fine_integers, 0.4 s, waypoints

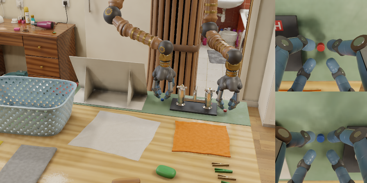R 493 79 43, 0 0 -100, 63 78 0, 38, tips 0 -29 179, 29 0 179, 0 29 179, -28 0 179. L 493 439 42, 0 0 -100, -78 63 0, 38, tips 0 29 179, 29 0 179, 0 -29 179, -29 0 179. Base. Camera 2168 461 899, -85 -27 -44, -32 95 2
49289,7921,4254,-10451,-29616,-8,3815,0,-2862,17874,2880,48,17867,-19,2913,17928,-2843,33,17884,49286,43866,4184,13580,-28328,36,3842,0,2873,17861,2871,16,17868,-39,-2929,17900,-2876,4,17913,0,0,0

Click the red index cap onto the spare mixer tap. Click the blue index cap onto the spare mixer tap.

49246,7917,1838,-10443,-29620,-12,3803,0,-2901,17885,2951,48,17878,-19,2964,17926,-2875,33,17863,49338,43804,1833,13579,-28334,36,3837,0,2946,17838,2917,17,17872,-39,-2918,17903,-2910,4,17895,1,7,-1
